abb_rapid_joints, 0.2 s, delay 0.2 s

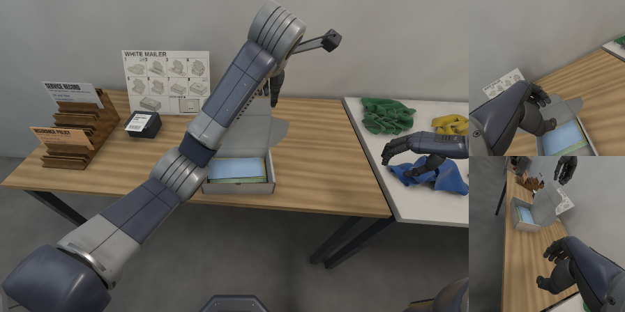R joints 84 70 -63 74 106 -89 -64, 449 -444 1007, 10 14 -99, 62 77 17, 42, tips 15 19 124, 21 76 125, 4 76 125, -13 76 122, -28 78 109. L joints -22 75 -25 67 4 -102 45, 588 -102 1136, 10 -14 -99, -99 -6 -9, 33, tips 15 -22 124, 21 -70 125, 4 -71 125, -13 -72 122, -28 -74 110. Torso joints 580. Base. Head 0 49. Camera 112 -3 1438, 66 0 -75, 0 -100 0
T_ROB_R: MoveAbsJ [83.5,70.4,-63.3,73.5,105.8,-88.9,-63.6], vmax, fine, tool0;
T_ROB_R: g_MoveTo 41.9;
T_ROB_R: Set_thumb [14.9,18.6,123.9];
T_ROB_R: Set_index [21.3,75.5,125.3];
T_ROB_R: Set_middle [4.2,75.5,125.3];
T_ROB_R: Set_ring [-12.8,76.0,121.7];
T_ROB_R: Set_little [-27.8,77.9,109.4];
T_ROB_L: MoveAbsJ [-22.2,75.3,-25.3,66.9,3.6,-101.6,45.5], vmax, fine, tool0;
T_ROB_L: g_MoveTo 33.1;
T_ROB_L: Set_thumb [14.8,-22.4,124.4];
T_ROB_L: Set_index [21.1,-70.4,125.3];
T_ROB_L: Set_middle [4.2,-70.7,125.3];
T_ROB_L: Set_ring [-12.9,-71.7,122.0];
T_ROB_L: Set_little [-27.8,-73.9,109.6];
Set_torso [580.0];
Set_base [0.0,0.0,0.0];
Set_head [0.1,48.8];

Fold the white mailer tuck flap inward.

T_ROB_R: MoveAbsJ [83.5,70.3,-63.3,73.4,105.7,-88.9,-63.8], vmax, fine, tool0;
T_ROB_R: g_MoveTo 42.1;
T_ROB_R: Set_thumb [15.0,19.2,123.9];
T_ROB_R: Set_index [21.3,75.6,125.2];
T_ROB_R: Set_middle [4.2,75.0,125.2];
T_ROB_R: Set_ring [-12.8,75.3,121.7];
T_ROB_R: Set_little [-27.7,78.1,109.4];
T_ROB_L: MoveAbsJ [-6.3,82.4,-39.7,67.6,25.0,-102.8,44.1], vmax, fine, tool0;
T_ROB_L: g_MoveTo 33.3;
T_ROB_L: Set_thumb [15.2,-21.9,124.4];
T_ROB_L: Set_index [21.1,-70.3,125.3];
T_ROB_L: Set_middle [4.3,-71.0,125.2];
T_ROB_L: Set_ring [-12.9,-71.8,121.9];
T_ROB_L: Set_little [-27.3,-73.6,109.4];
Set_torso [581.1];
Set_base [0.0,0.2,0.0];
